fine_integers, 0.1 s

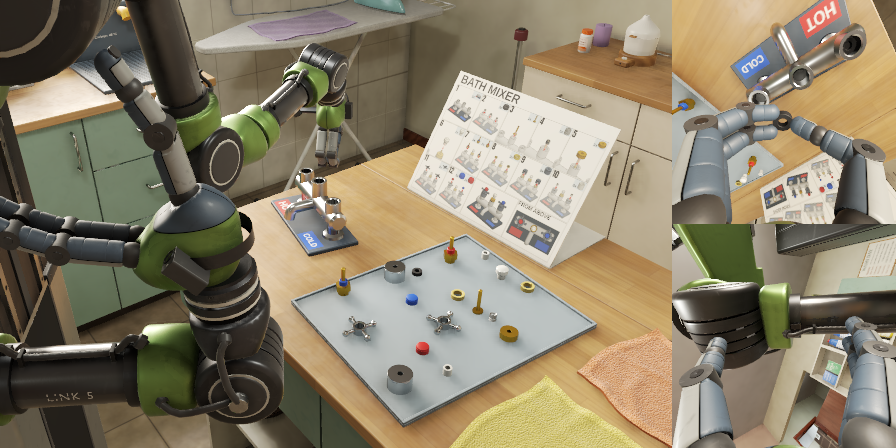R 76 -219 1464, -72 3 69, -69 2 -72, 126, tips 0 -75 146, 12 74 147, -12 74 147. L 354 608 1022, 0 -2 -100, 32 95 -2, 11, tips 0 15 129, 12 -13 131, -12 -13 131. Base. Camera 220 -660 1666, 10 84 -53, 99 -11 0
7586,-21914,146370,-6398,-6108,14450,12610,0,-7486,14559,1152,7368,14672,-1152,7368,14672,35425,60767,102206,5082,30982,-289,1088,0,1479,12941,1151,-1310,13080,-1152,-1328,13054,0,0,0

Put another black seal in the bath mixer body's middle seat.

7569,-21897,146378,-6381,-6112,14451,12610,0,-7483,14560,1151,7361,14675,-1152,7361,14675,32942,63549,100432,4776,31106,-276,0,0,1148,12818,1151,-936,12879,-1152,-1042,12903,-16,12,-1
